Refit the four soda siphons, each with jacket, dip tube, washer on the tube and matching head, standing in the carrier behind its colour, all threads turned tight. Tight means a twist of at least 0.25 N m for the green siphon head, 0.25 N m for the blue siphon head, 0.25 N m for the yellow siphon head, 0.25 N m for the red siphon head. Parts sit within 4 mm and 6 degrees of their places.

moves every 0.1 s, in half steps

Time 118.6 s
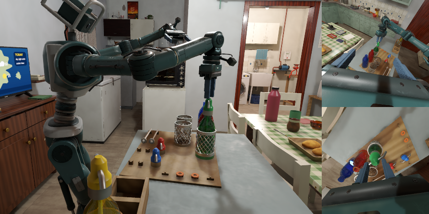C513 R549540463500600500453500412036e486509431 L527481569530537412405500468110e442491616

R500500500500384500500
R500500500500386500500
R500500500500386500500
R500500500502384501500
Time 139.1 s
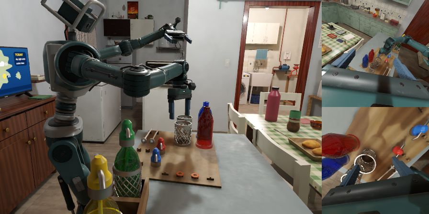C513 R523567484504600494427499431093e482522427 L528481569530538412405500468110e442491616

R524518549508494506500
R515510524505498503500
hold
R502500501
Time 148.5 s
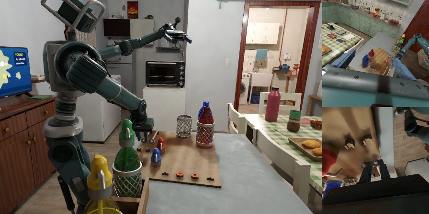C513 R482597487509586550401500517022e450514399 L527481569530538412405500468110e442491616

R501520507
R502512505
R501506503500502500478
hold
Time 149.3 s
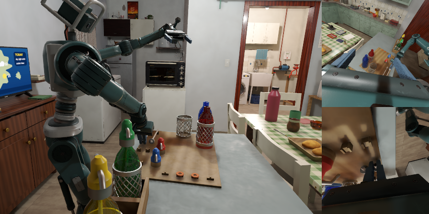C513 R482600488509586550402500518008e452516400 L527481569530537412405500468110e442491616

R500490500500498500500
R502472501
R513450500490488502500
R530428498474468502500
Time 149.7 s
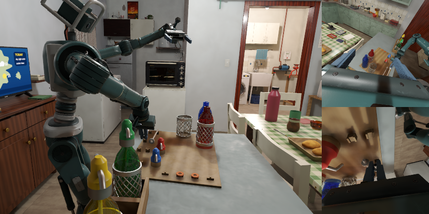C513 R484592488505589545401500511008e452514400 L527481569530537412405500468110e442491616

R546416495463448501500
R558408492456436497500e583500548
R567404492451432490500e595488561
R572402492450432483500
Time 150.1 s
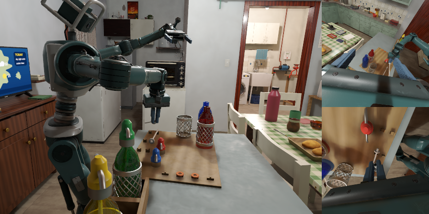C513 R497571487496599513407501464008e467514409 L528481569530538412405500468110e442491616

R576400492453432478500
R580398494456430472500
R582398498461430466500
R583398501466432462500
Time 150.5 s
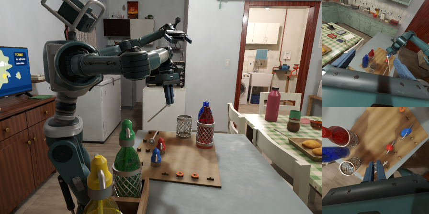C513 R514549486519597486438501422008e480508423 L527481569530537412405500468110e442491616

R584396503470432457500
R584398508477432454500e498464504
R583396510483432450500e483470484
R581394513490432450500
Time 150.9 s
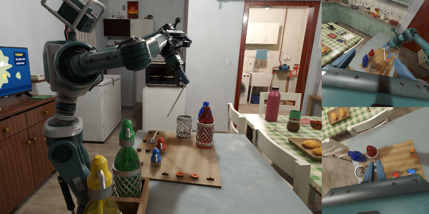C513 R530529488554583488478501403008e480500424 L527481569530537412405500468110e442491616

R586400513496430451500
R594410511504430450500
R587428507508438455500
R569450502509454466500
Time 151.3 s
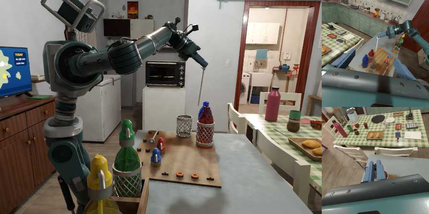C513 R551508490579556526532500405008e473502416 L527481569530538412405500468110e442491616

R543474500507472479500
R519490499505488491500
hold
R500502500500500500500
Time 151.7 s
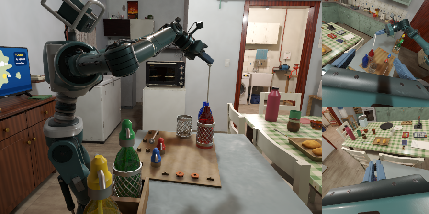C513 R555505490579550535540500408008e471504414 L527481569530537412405500468110e442491616

hold
hold
hold
R498504499
R498510499
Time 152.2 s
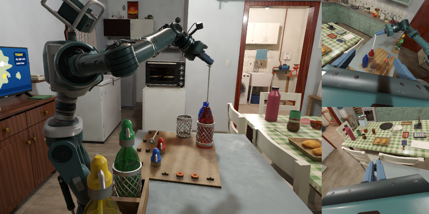C513 R555506490579550534540500408008e471504413 L527481569530537412405500468110e442491616

R500520500
R500530500
R500546500
R499560497
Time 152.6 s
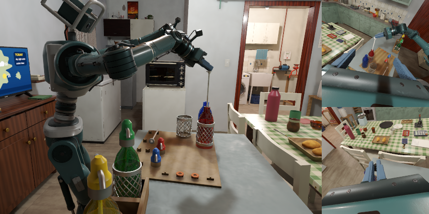C513 R555514490579550534540500408008e470506412 L527481569530537412405500468110e442491616

R499578497
R501590498e486514488
R500596500
R500594500502500501500
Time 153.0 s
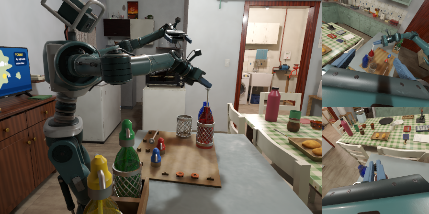C513 R555534490579550534540500408008e468510410 L527481569530537412405500468110e442491616

R498588499
R498576499
R500556500
R500538500
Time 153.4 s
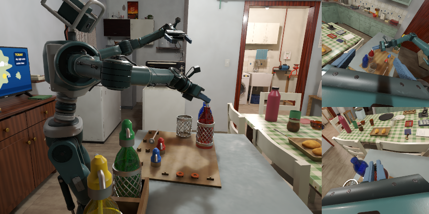C513 R555549490579550535540500408008e468514410 L527481569530538412405500468110e442491616

R500524500
R500512500
R500506500
hold
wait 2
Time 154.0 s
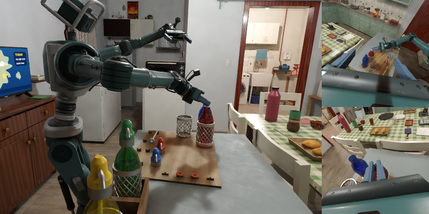C513 R555551490579550535540500408008e468515410 L527481569530537412405500468110e442491616

R500502500500500500513
hold
hold
hold
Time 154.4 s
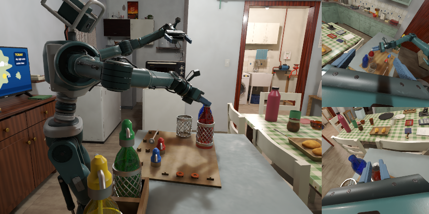C513 R555552490579550535540500408021e468515410 L527481569530537412405500468110e442491616

R495490497
R489476492499500502500
R481484472495504509516
R475512440492512520500
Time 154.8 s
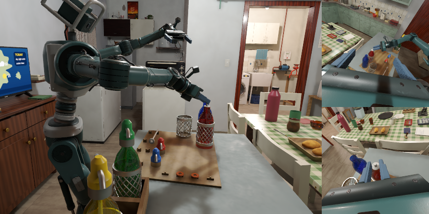C513 R552549487578553533539500408025e465514408 L527481569530537412405500468110e442491616

R473540414490520533500
R470562398488524541500
R469570391488524545500
R469570391489524546500
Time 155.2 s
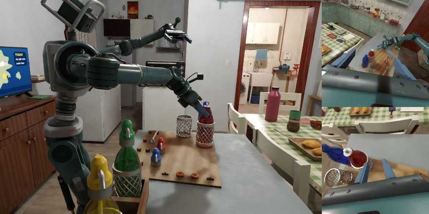C513 R546560466564575515523500403037e459513404 L527481569530537412405500468110e442491616

R468570393492526545500
R467570395494526546500
R466568397496526547500
R464566396498526546500
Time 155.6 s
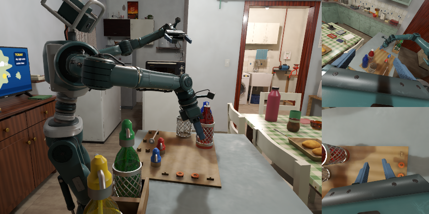C513 R540574445539592503506500400037e457513403 L527481569530537412405500468110e442491616

R468562402502524544500
R469558409503522542500
R475544431501518532500e519504510
R483530450502512522500e516500508
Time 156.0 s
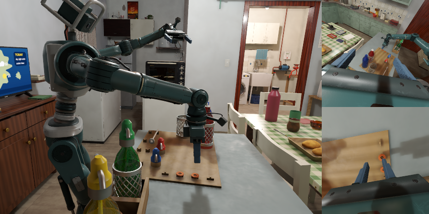C513 R533588422505600500487500401037e460514404 L527481569530538412405500468110e442491616

R493514474502506510500
R497506489500504504500
hold
hold
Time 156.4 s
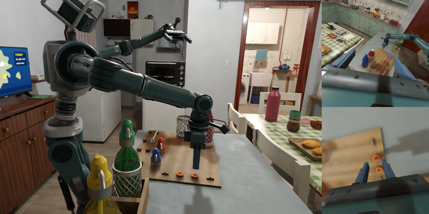C513 R532590419500600500483500401037e461514405 L527481569530537412405500468110e442491616

R499514497
R497532494
R497542494
R497542496
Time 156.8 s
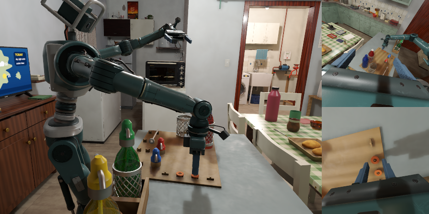C513 R531596418500600500483500401037e462516406 L527481569530537412405500468110e442491616

R498530499
R500518500498500499482
R500508500
hold
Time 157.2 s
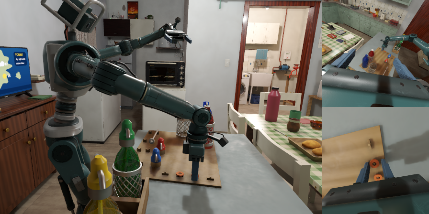C513 R531601418500600499483500401029e463517407 L527481569530537412405500468110e442491616

hold
hold
hold
R502496501
R504478509500498500490
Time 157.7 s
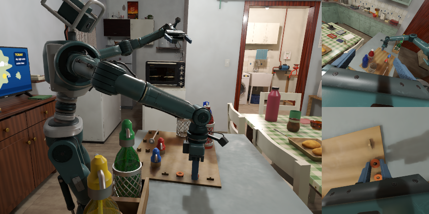C513 R531600418500600499484499401026e463517407 L527481569530537412405500468110e442491616

R509456523500496500500
R516440551500494500500
R525436576500492500500
R531434588500492500500
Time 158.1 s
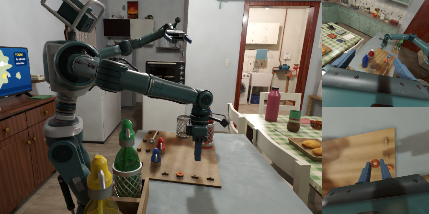C513 R535587431501600500489500401026e465515408 L527481569530537412405500468110e442491616

R529434587499492502500
R529432587501490503500
R531432588502490501500e545482539
R531434588500490500500e548478543
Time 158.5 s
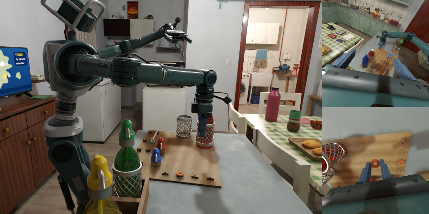C513 R542572451500600500496500400026e474512416 L527481569530537412405500468110e442491616

R529434587500490500500e546476551
R529434587500492500500e547478556
R531432588500492500500
R531432588500490500500
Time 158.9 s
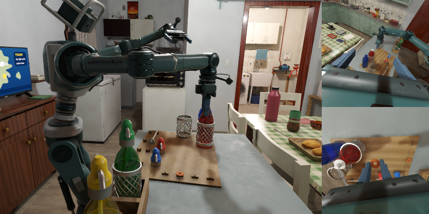C513 R548557470500600500503500400026e484507428 L527481569530537412405500468110e442491616

R530434586501490498500
R528440580501492498500
R524448571500492500500
R516462551
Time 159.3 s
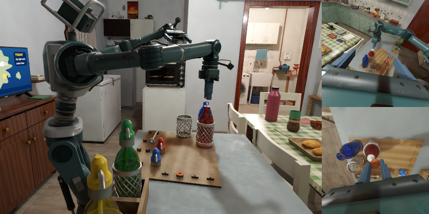C513 R553545486500600500509500400026e491502444 L527481569530538412405500468110e442491616

R511476531
R505490512501498498500
hold
hold
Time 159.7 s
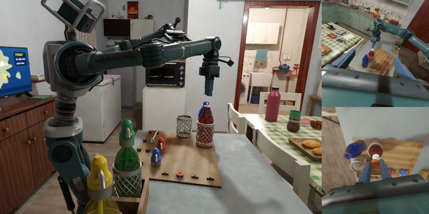C513 R554542490500600500510500401026e492500449 L527481569530538412405500468110e442491616

hold
hold
R500508500
R498516499
R495528497
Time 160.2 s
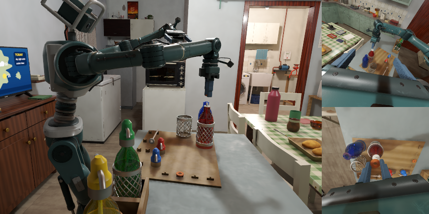C513 R554544490500600500510500401026e492501448 L527481569530537412405500468110e442491616

R494536495
R496534498
R498528499
R498524499
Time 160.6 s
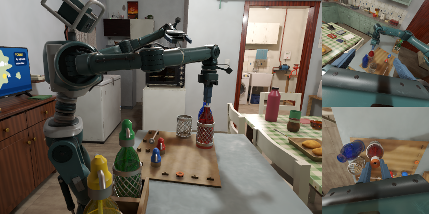C513 R553551489500600500510500401026e492504446 L527481569530537412405500468110e442491616

R500518500
R502514501
R502510501
R500506500
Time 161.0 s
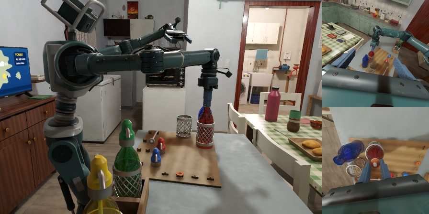C513 R553554489500600500510500401026e492506446 L527481569530537412405500468110e442491616

hold
hold
hold
R500502500499500502510
hold
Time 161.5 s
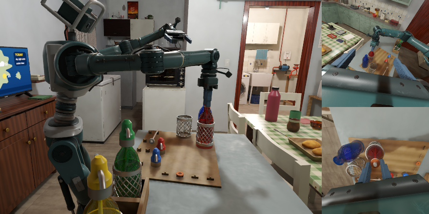C513 R553554489500600500510500401031e492506446 L527481569530537412405500468110e442491616

hold
hold
R498490499
R498474499500498500500
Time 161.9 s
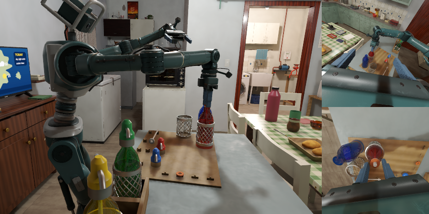C513 R553554489500600500510500401036e492505446 L527481569530537412405500468110e442491616

R480478492500482500504
R451506481500458500500
R426532468500438500500
R413550464500426500500
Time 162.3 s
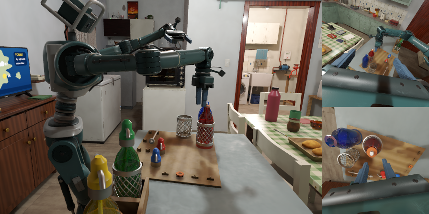C513 R543554485500600499538499407040e488506435 L527481569530537412405500468110e442491616

R407558463502420501500
R404560463502418501500
R405562462501418503500e442516429
R405562462501418503500e440510437
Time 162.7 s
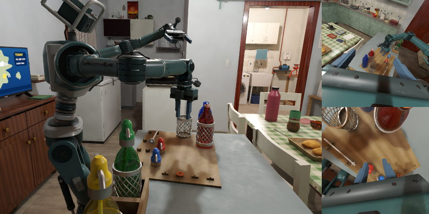C513 R523567477501600500584499446040e476511418 L527481569530537412405500468110e442491616

R408558465502422501500
R416552467500428500500
R431542473499440502500
R455528483501460503500
